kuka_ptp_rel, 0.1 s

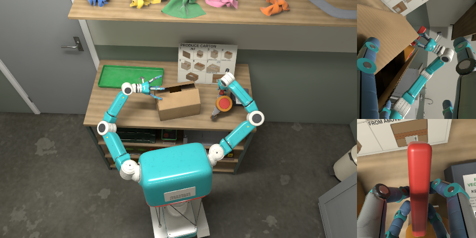R joints 129 93 -84 94 -83 93 7, 524 -433 153, 46 -10 -88, -83 -39 -39, 27, tips 0 -16 120, 23 0 122, 0 24 122, -18 0 123. L joints 97 44 -35 79 -54 58 13, 534 -7 238, 0 -98 -20, 71 -14 69, 126, tips 0 73 124, 72 0 124, 0 -72 124, -73 0 123. Torso joints 191. Base. Camera -605 119 1642, 53 -11 -84, -21 -98 0

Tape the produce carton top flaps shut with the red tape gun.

R: PTP_REL {A1 0.20, A2 2.59, A3 1.58, A4 4.54, A5 -3.47, A6 -4.47, A7 1.85}
R: GRIP(12.3)
L: PTP_REL {A1 -1.19, A2 0.12, A3 -0.08, A4 1.03, A5 -0.21, A6 -0.62, A7 -0.38}
